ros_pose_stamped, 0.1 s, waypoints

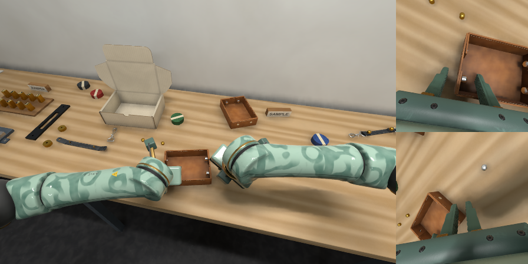R 444 -82 846, 42 6 -91, -58 -75 -32, 16. L 451 102 808, 52 2 -85, 4 -100 0, 54. Base. Head 0 48. Camera 162 0 1330, 67 0 -74, 0 -100 0
right_pose: {position: {x: 0.4441, y: -0.0817, z: 0.8462}, orientation: {x: -0.916, y: 0.337, z: -0.192, w: 0.101}}
right_gripper: {position: 0.0159}
left_pose: {position: {x: 0.4512, y: 0.1021, z: 0.8081}, orientation: {x: -0.962, y: -0.019, z: -0.272, w: 0.007}}
left_gripper: {position: 0.0538}
base: {forward: 0.0000, left: 0.0000, turn_left: 0.000}
head: {pan: -0.001, tilt: 0.838}

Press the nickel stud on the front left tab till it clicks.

right_pose: {position: {x: 0.4352, y: -0.1199, z: 0.8383}, orientation: {x: -0.925, y: 0.190, z: -0.324, w: 0.052}}
left_pose: {position: {x: 0.4511, y: 0.1023, z: 0.8082}, orientation: {x: -0.962, y: -0.019, z: -0.272, w: 0.006}}
base: {forward: -0.0003, left: 0.0002, turn_left: -0.001}
head: {pan: -0.012, tilt: 0.833}
